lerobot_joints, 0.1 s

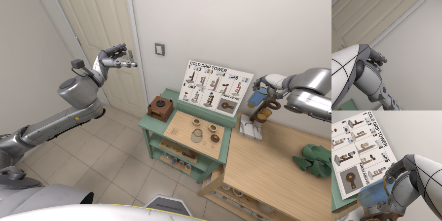R joints 46 81 -54 117 40 -48 42, 679 -387 351, 28 -18 -94, 91 35 21, 52, tips 13 16 134, 26 83 135, 7 84 136, -11 47 60. L joints 14 63 -21 139 -14 -45 158, 580 243 543, 64 -77 1, -76 -64 -14, 104, tips 9 10 133, 25 -112 135, 7 -113 135, -11 -113 131. Torso joints 833. Base. Camera 132 13 749, 66 11 -75, 17 -99 0
{"right_j1.pos": 46.4, "right_j2.pos": 81.0, "right_j3.pos": -53.7, "right_j4.pos": 117.4, "right_j5.pos": 40.0, "right_j6.pos": -48.3, "right_j7.pos": 42.0, "right_grip.pos": 50, "right_thumb_x.pos": 12.9, "right_thumb_y.pos": 15.7, "right_thumb_z.pos": 134.0, "right_index_x.pos": 25.5, "right_index_y.pos": 83.3, "right_index_z.pos": 135.3, "right_middle_x.pos": 6.9, "right_middle_y.pos": 83.8, "right_middle_z.pos": 135.5, "right_ring_x.pos": -10.8, "right_ring_y.pos": 46.8, "right_ring_z.pos": 60.2, "left_j1.pos": 14.4, "left_j2.pos": 63.3, "left_j3.pos": -21.2, "left_j4.pos": 138.7, "left_j5.pos": -13.9, "left_j6.pos": -45.1, "left_j7.pos": 157.9, "left_grip.pos": 100, "left_thumb_x.pos": 8.8, "left_thumb_y.pos": 9.9, "left_thumb_z.pos": 133.1, "left_index_x.pos": 24.9, "left_index_y.pos": -112.5, "left_index_z.pos": 134.8, "left_middle_x.pos": 6.5, "left_middle_y.pos": -112.6, "left_middle_z.pos": 135.3, "left_ring_x.pos": -11.4, "left_ring_y.pos": -113.2, "left_ring_z.pos": 131.3, "t1.pos": 832.7, "forward.pos": 0.0, "left.pos": 0.0, "turn_left.pos": 0.0}

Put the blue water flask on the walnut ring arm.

{"right_j1.pos": 48.3, "right_j2.pos": 83.6, "right_j3.pos": -52.1, "right_j4.pos": 114.9, "right_j5.pos": 42.9, "right_j6.pos": -51.5, "right_j7.pos": 43.2, "right_grip.pos": 35, "right_thumb_x.pos": 12.9, "right_thumb_y.pos": 31.7, "right_thumb_z.pos": 132.0, "right_index_x.pos": 24.7, "right_index_y.pos": 75.9, "right_index_z.pos": 134.3, "right_middle_x.pos": 6.6, "right_middle_y.pos": 76.6, "right_middle_z.pos": 133.2, "right_ring_x.pos": -10.8, "right_ring_y.pos": 46.9, "right_ring_z.pos": 60.2, "left_j1.pos": 14.4, "left_j2.pos": 63.4, "left_j3.pos": -21.2, "left_j4.pos": 138.8, "left_j5.pos": -13.9, "left_j6.pos": -45.1, "left_j7.pos": 157.9, "left_grip.pos": 100, "left_thumb_x.pos": 8.8, "left_thumb_y.pos": 9.9, "left_thumb_z.pos": 133.1, "left_index_x.pos": 24.9, "left_index_y.pos": -112.5, "left_index_z.pos": 134.8, "left_middle_x.pos": 6.5, "left_middle_y.pos": -112.6, "left_middle_z.pos": 135.3, "left_ring_x.pos": -11.4, "left_ring_y.pos": -113.2, "left_ring_z.pos": 131.3, "t1.pos": 832.7, "forward.pos": 0.0, "left.pos": -0.1, "turn_left.pos": 0.0}
